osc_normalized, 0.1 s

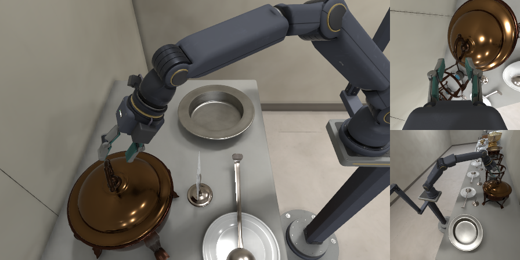R 743 186 366, 57 17 -80, -73 -32 -60, 46. Camera 550 467 773, 7 -64 -76, -100 -5 -5

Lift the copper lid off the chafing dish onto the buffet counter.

[0.006, 0.002, -0.013, 0.000, 0.000, 0.000, 0.05]
